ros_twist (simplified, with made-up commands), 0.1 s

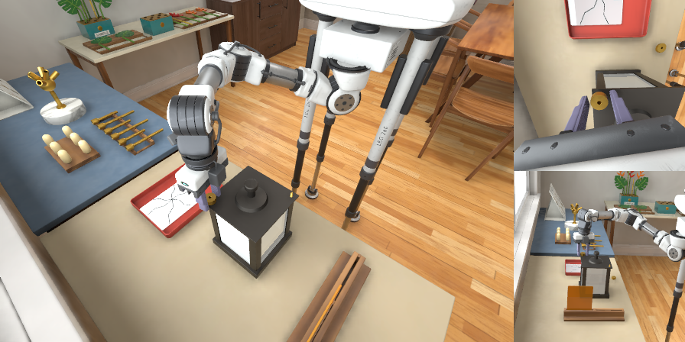R 778 -63 205, 0 0 -100, -98 -17 0, 38. Base. Camera 995 247 662, -55 -43 -71, -61 79 -1

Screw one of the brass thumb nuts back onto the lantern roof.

twist: {linear: {x: 0.000, y: -0.002, z: -0.006}, angular: {x: 0.01, y: 0.02, z: 2.05}}
gripper: {position: 0.038}
cmd_vel: {linear: {x: 0.000, y: 0.000}, angular: {z: 0.00}}
